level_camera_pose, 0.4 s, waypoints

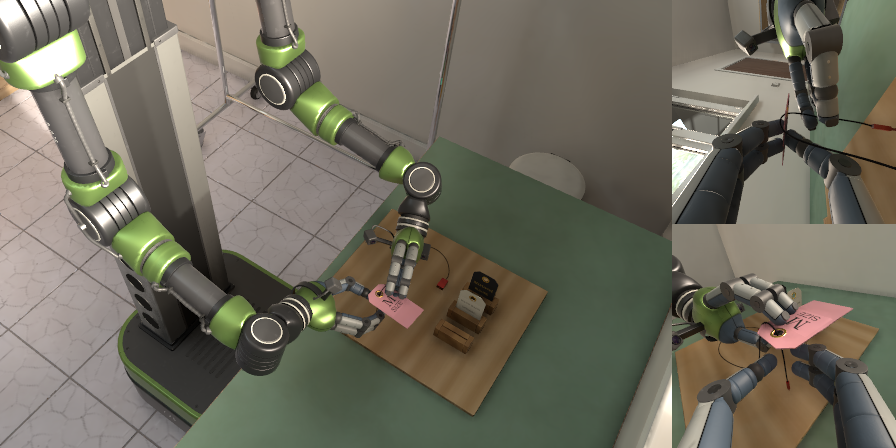R 83 963 597, 90 36 23, 24 4 -97, 14, tips 0 -16 145, 12 15 146, -12 15 146. L 118 930 603, -25 -15 -96, -7 99 -14, 0, tips 0 7 144, 12 -6 146, -12 -6 146. Base. Camera 1865, 1 78 63, 100 -1 0
R521741399590536523524504403014t500500500i500500500m500500500 L530732401475485404493599486000t500500500i500500500m500500500 B500500500

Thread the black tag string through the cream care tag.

R521741399590536523524504403003t500507500i500494500m500494500 Lt500491496i500508496m500510495
